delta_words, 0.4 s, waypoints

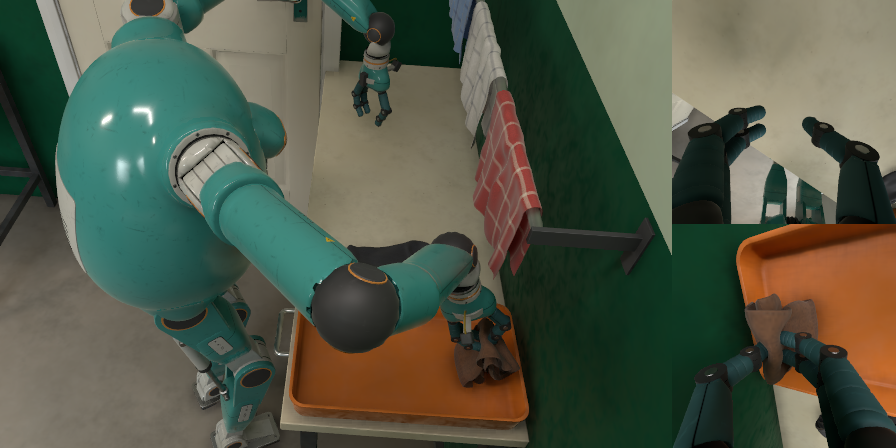R 291 869 555, 38 93 -3, -92 38 9, 7, tips 0 -22 145, 12 1 145, -12 1 146. L 127 870 1214, 1 100 -1, 60 -1 -80, 40, tips 0 29 146, 12 -28 146, -12 -28 147. Base. Camera 1760, 3 72 69, 100 -4 0

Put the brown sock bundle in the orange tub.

R left 26 down 46 away 2 close 7t500522491i500486492m500485492 L open 1t500500500i500500500m500500500 B500500500
